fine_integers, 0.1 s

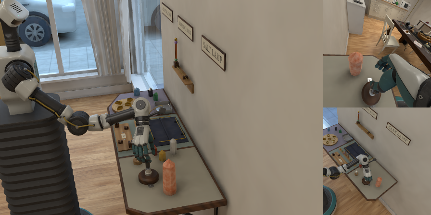R 542 -460 153, 25 -13 -96, -52 -86 -2, 45, tips 15 18 124, 21 78 125, 4 79 125, -12 78 122, -28 79 109. Base. Camera 347 -1784 1049, 17 88 -44, 98 -21 -4
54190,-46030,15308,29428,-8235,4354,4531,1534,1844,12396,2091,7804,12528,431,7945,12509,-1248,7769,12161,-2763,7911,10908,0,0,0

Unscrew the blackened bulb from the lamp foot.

53637,-43307,14856,29486,-9683,2491,3176,1634,3044,12197,2091,6904,12428,431,7345,12409,-1243,7577,12155,-2794,7797,10940,-1,7,1
